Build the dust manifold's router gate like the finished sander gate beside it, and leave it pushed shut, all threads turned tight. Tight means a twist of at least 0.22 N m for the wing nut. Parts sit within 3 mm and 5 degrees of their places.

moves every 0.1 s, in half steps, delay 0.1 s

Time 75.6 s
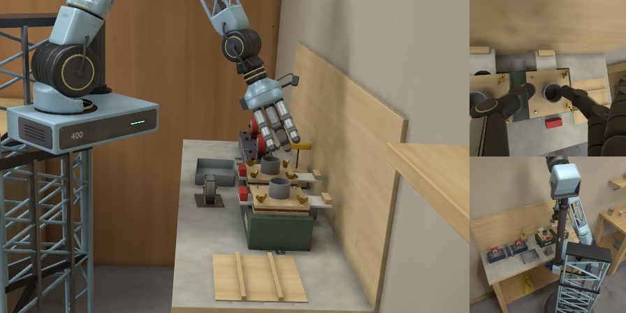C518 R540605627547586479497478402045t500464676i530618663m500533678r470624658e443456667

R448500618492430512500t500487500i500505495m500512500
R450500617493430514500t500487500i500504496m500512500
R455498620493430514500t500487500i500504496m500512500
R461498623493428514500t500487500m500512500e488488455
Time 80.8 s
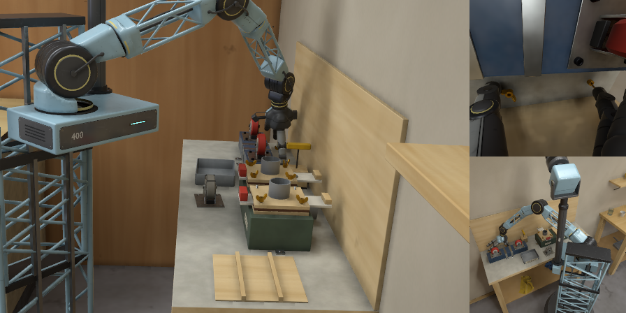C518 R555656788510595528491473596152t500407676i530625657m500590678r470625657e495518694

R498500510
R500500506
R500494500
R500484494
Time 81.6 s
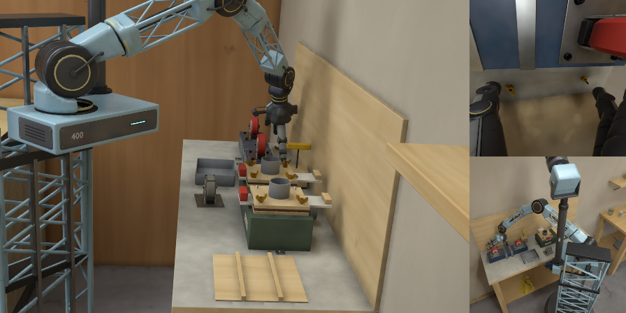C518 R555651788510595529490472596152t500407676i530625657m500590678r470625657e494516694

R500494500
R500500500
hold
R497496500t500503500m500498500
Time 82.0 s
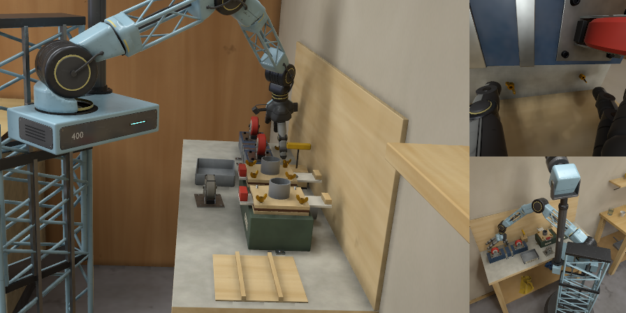C518 R555649788510595528491472596152t500407676i530625657m500590678r470625657e494514693

R500492500t500507500m500494500
R500486500t500509500m500491500
R500484497t500510500m500490500
R499484498499500498500t500510500m500490500
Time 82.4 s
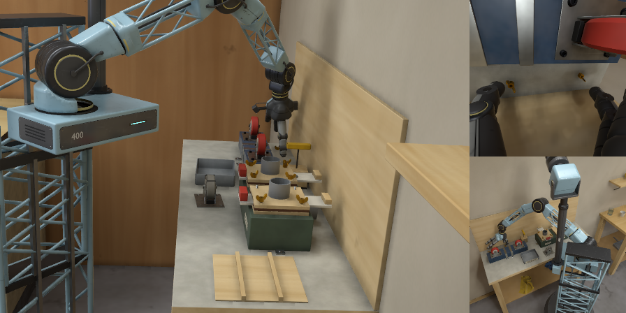C518 R555648788510595529490472596144t500415676i530625657m500582679r470625657e493514693

R499484498t500509500m500489500
R500482497500498497500t500507499m500490499
R504482486496498493500t500506499m500490499
R506480479494496490500t500506500m500490500
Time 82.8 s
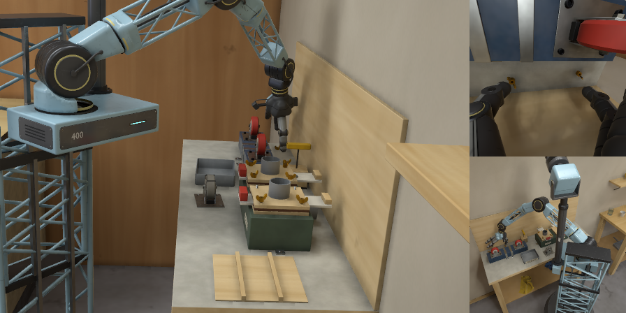C518 R555644788512595528489473596121t500425676i530625657m500569678r470625657e492511692

R505478478494496487500t500507500m500489500
R506478476494496487500t500508500m500488500
R505478475494496487500t500509500m500488500
R505486478494494487500t500509500m500488500
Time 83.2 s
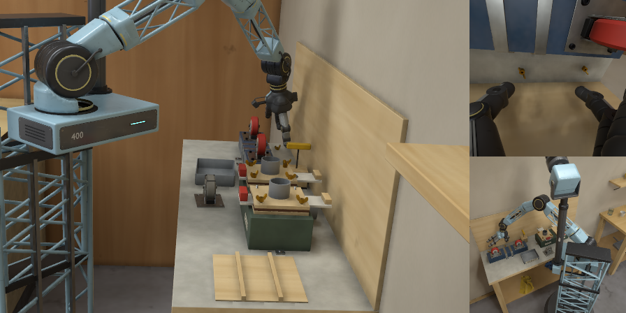C518 R556640783519595524484479596101t500432676i530625657m500557678r470625657e487504693

R505502478492496488500t500509500m500489500
R506518479492496488500t500509500m500488500
R504524480492496488500t500509500m500488500
R506524479494496487500t500509500m500488500
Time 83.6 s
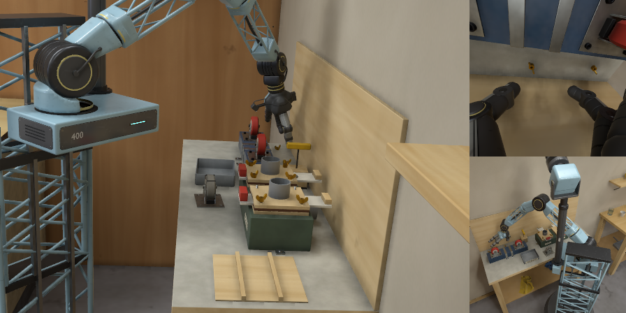C518 R558641778527594521479485597078t500441676i530625657m500543678r470625657e483501696

R505524478494496487500t500509500m500488500
R504522483494496490500t500510500m500488500
R502518490t500511500m500488500
R500516494t500512500m500495500
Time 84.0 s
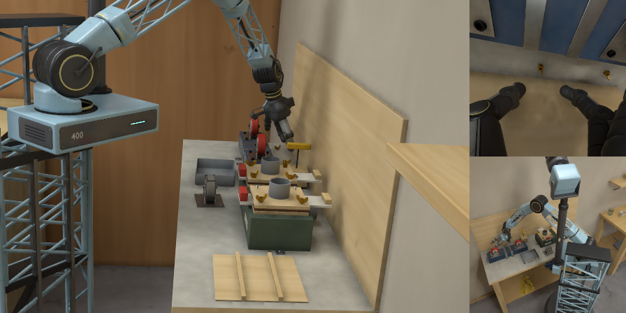C518 R559646775534593518475491596055t500451676i530625657m500529678r470625657e479501701

R500514497t500512500m500495500
R499514498t500512500
R500514500t500513500
R503516500t500513500
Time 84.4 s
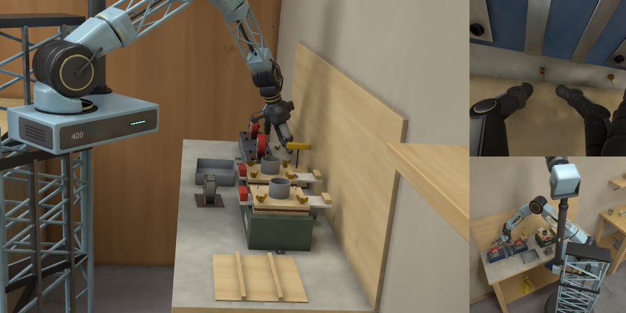C518 R559649774534593517475491597036t500464676i530625657m500523678r470625657e479503703

R513518500t500503499i500498501m500495499r500499501
R518522500t500501500i500499500m500499500r500501500
R523524499t500503500
R521518500t500505499i500501500m500497499r500499501
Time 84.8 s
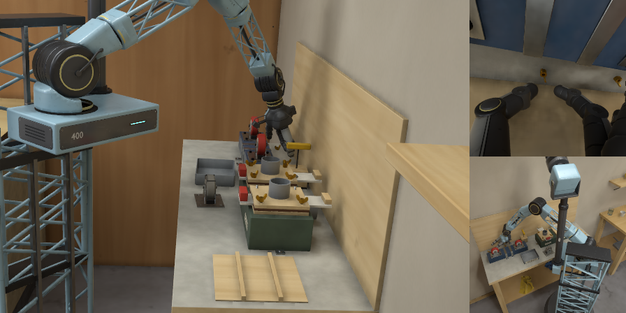C518 R562654774534593517475491597026t500471676i530623658m500521678r470625657e481507704

R510510499t500501500i500501500m500502500r500499501
Rt500501500m500501500
R498498501500500497500t500501500r500501499
hold
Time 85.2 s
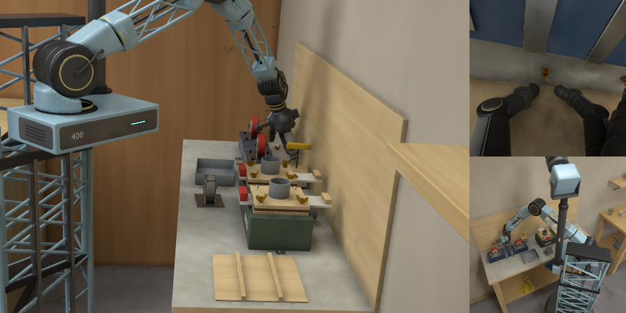C518 R564656774534593517475491597024t500474676i530625657m500521678r470624658e483510704

Rm500501500
R500500497
R500504497r500502498
R500510500
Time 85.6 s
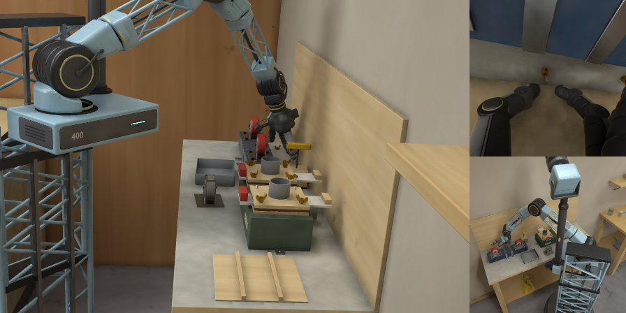C518 R564656774535592517475491597024t500475676i530625657m500522678r470623659e483509705

R500512500
R500510500
R500510500
R500512500
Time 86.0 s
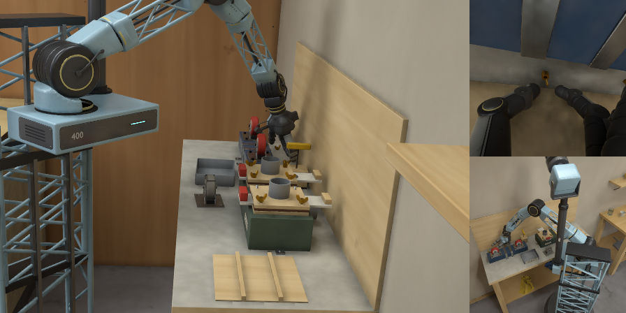C518 R564658774535592517475491597024t500475676i530625657m500522678r470623659e483511706

R500512500
R499512498
R499510498
R497512500
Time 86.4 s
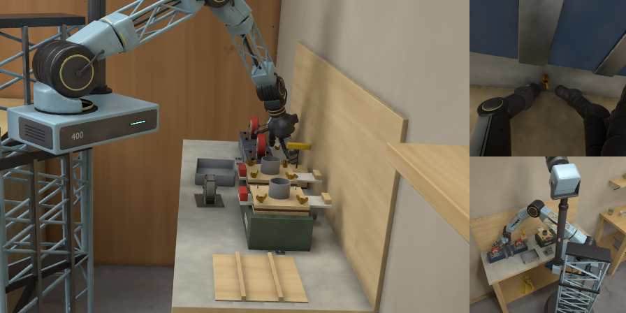C518 R564661774535592517475491597024t500475676i530625657m500522678r470623659e483513706

R498508501
R498498501
hold
hold
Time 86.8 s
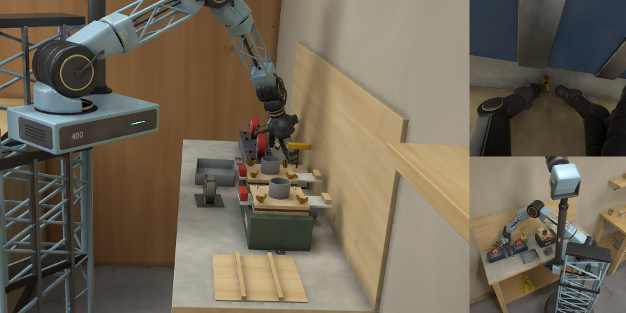C518 R564661774535592517475492597024t500475676i530625657m500522678r470623659e483513707

hold
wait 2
Rt500503500m500497500r500502498
Rt500504500m500496500
Rt500504500
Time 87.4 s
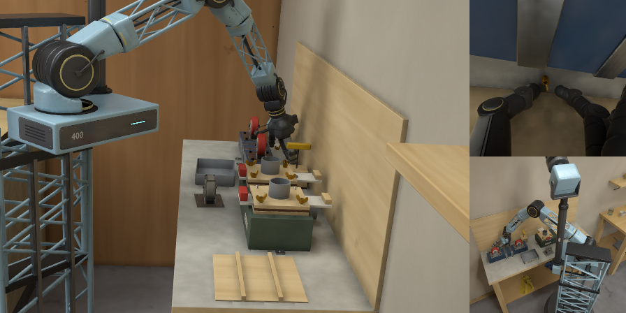C518 R564661774535592517475491597022t500476676i530625657m500521678r470622659e483513707

Rt500504500m500496500
Rt500504500m500496500
Rt500504500m500496500
Rt500504500m500496500
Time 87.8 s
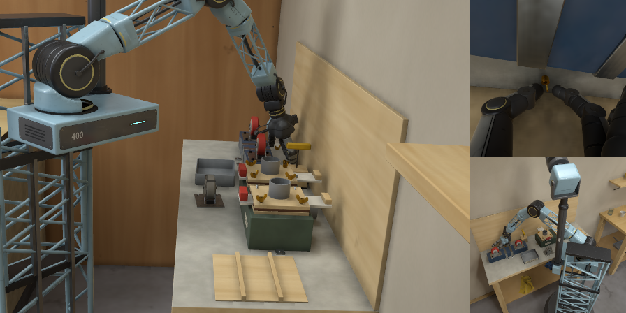C518 R564661774535592517475491597013t500481676i530625657m500517678r470622660e483513707

Rt500504500m500496500
Rt500504500m500496500
Rt500504500m500496500
Rt500504500m500496500
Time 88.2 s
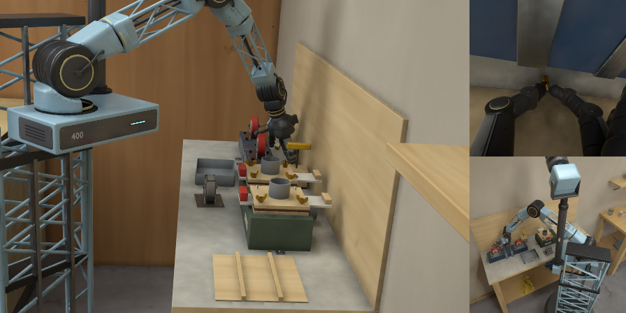C518 R564661774535592517475491597004t500485675i530625657m500512678r470622660e483513707

Rt500504500m500495500
Rt500499500m500499500
Rt500503498i500499501m500493497r500501499
R499500498t500508496i500495504m500487493r500498502
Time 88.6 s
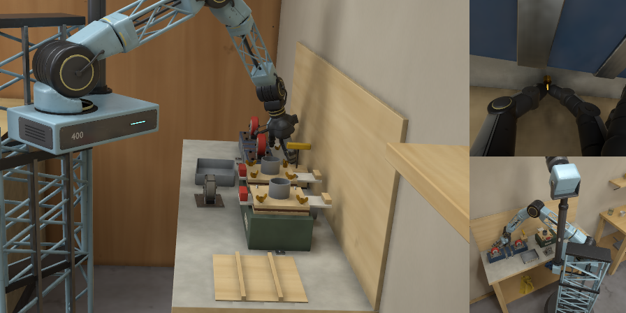C518 R564661774535592517475491597001t500486676i530624657m500511679r470622660e483513707

Rt500511495i500491508m500483492r500493505
R500496500m500485493r500491507
R500490500i500492506m500485493r500492506
R500476500i500492506r500496503
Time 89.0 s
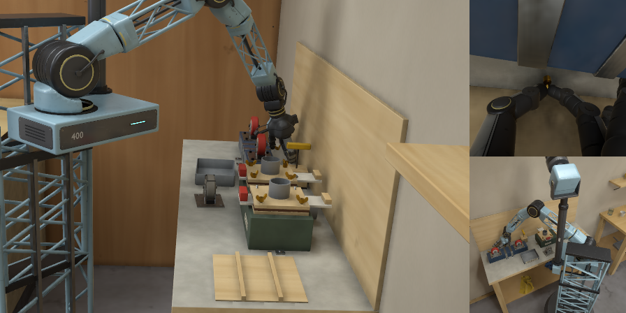C518 R564661774535592517475491597000t500488675i530617664m500509677r470612668e483513707

R499456498i500492506r500499501
R499428496i500492505
R498398489i500496503r500499500
R496380477
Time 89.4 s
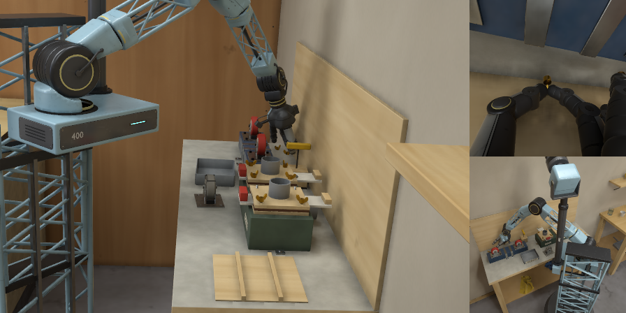C518 R564650774535592517475491597000t500488675i530607671m500509677r470609670e482507704

R493376464500498503500i500498501r500499501
R490382445500496503500i500501500r500495503
R486394425500496500500
R479414405500494500500r500497501
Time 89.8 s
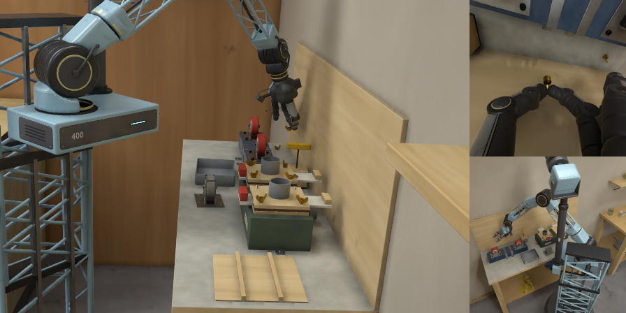C518 R562625765534592518474491596000t500488675i530604673m500509677r470606672e477490690

R475436387498494501500r500498501
R477462375500494503500t500510496r500498501
R475482369500494503500r500496502
R476494368498494501500
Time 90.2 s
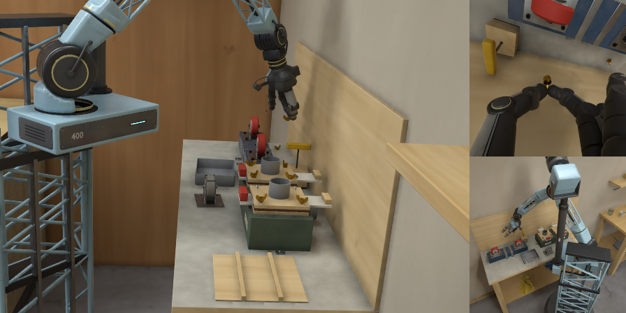C518 R557613741534592520469491595000t500488675i530607671m500509677r470602673e471474671

R478498369498492501500
R481500377r500497501e485472418
R488500384500494503500e487478424
R490502393500494503500e490484427
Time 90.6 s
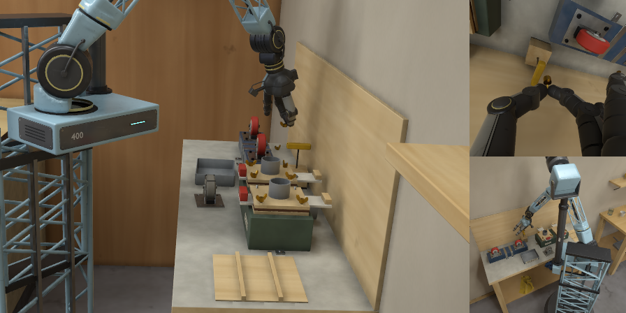C518 R552612715533592521465491593000t500488675i530607671m500509677r470598675e467466653

R493502387500494500500r500497501e489484428
R496502375500494500500e484484429
R499498367500494500500e484488426
R503500366500492503500e486492425
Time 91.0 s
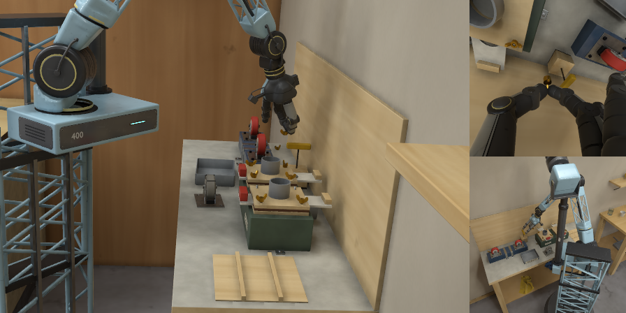C518 R551612690532592523460491591000t500488675i530607671m500509677r470595676e463462638

R509500366498492501500e487496427
R512500369500492500500e488500431
R512500376500494500500e491504434
R516500389500494500500
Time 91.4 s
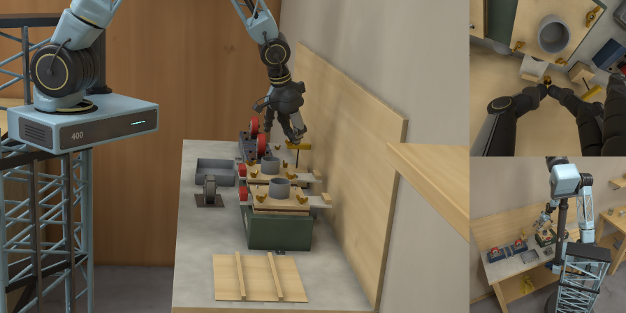C518 R552612662530592525456491589000t500488675i530607671m500509677r470594676e460461622

R515504395498494501500
R514512388498494501500
R513526386500494500500
R513550402500494500500
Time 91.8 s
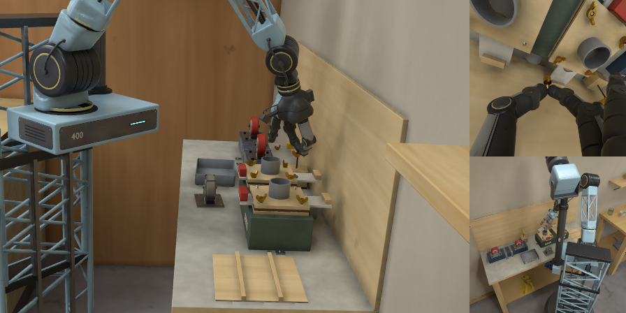C518 R555614639529592525452491587000t500488675i530607671m500509677r470594676e460464607

R510570426500496500500
R506566461
R501550486
R499526498
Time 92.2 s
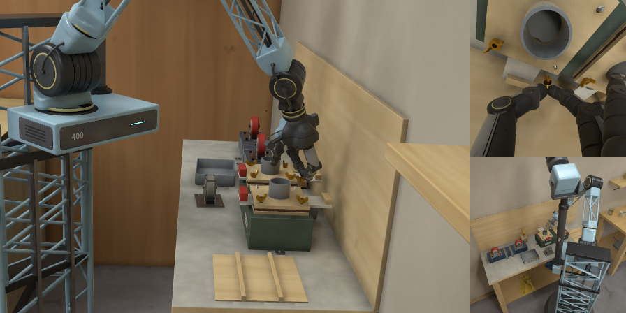C518 R557627626528592527450490586000t500488675i530607671m500509677r470594676e465473592

hold
hold
hold
R498498501
